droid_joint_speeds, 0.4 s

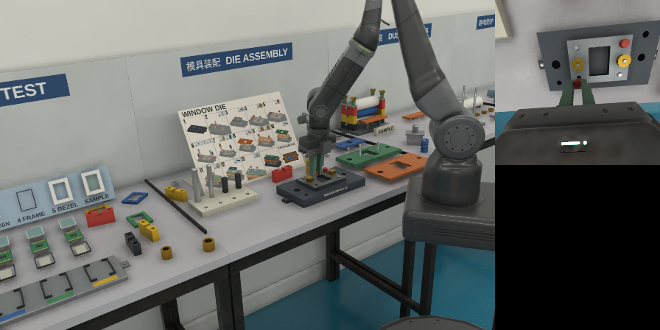R joints -8 32 114 -8 29 50, 438 -30 88, 9 -6 -99, -58 -81 0, 14. Torso joints 463. Base. Camera 127 1200 600, 38 -86 -35, -92 -38 -7

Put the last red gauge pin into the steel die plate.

[0.01, 0.05, 0.04, -0.02, -0.09, 0.01, 1.00, 0.000, 0.000, 0.000, 0.000]
